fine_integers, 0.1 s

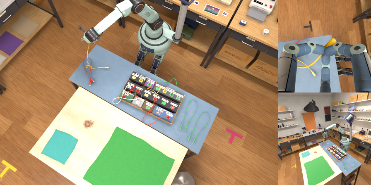R 406 -331 268, -27 -52 -81, -83 56 -9, 1, tips 0 -7 133, 5 4 130, -8 7 133. Base. Camera 1081 503 1626, -34 -18 -92, -52 85 2
40610,-33103,26820,11828,-23039,4905,60,0,-749,13290,528,413,12956,-765,749,13316,0,0,0

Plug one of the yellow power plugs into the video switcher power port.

41399,-32052,31540,11875,-23548,6821,699,0,951,11890,-971,-588,11556,1235,-751,11216,3,-2,0
